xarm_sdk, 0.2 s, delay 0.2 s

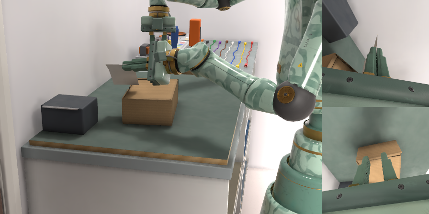R 518 -159 160, 0 24 -97, -100 0 0, 24. L 578 99 179, 95 -27 -17, -2 -58 82, 0. Base. Camera 380 1358 478, 8 -95 -31, -100 -9 1
right.set_servo_cartesian([518.5, -159.1, 159.7, 179.9, 13.6, -90.0])
right.set_gripper_position(185)
left.set_servo_cartesian([578.4, 99.2, 179.3, 101.6, -33.7, 67.8])
left.set_gripper_position(3)
base.move(0.0, 0.0, 0.0)

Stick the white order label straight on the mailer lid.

right.set_servo_cartesian([517.4, -76.5, 148.2, 180.3, 12.4, -90.8])
left.set_servo_cartesian([508.5, 46.4, 168.1, 99.1, -28.1, 72.3])
left.set_gripper_position(0)
base.move(0.0, -0.1, 0.0)
